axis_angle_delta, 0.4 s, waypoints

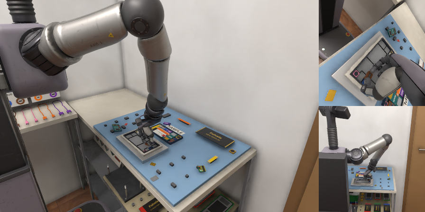R 319 -232 51, -3 -27 -96, 2 96 -27, 9, tips 15 24 91, 15 52 92, 6 38 53, -8 36 47. Base. Camera -28 -756 486, 56 72 -40, 78 -62 -2

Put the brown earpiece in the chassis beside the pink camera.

position: -0.6 -0.4 -0.5; rotation: -0.42 0.48 0.77 1.2; gripper: 0.0; thumb: 0.0 0.6 -0.3; index: 0.1 -0.8 -0.4; middle: 0.0 0.0 0.0; ring: 0.0 0.0 0.0
base: 0.0 0.0 0.0
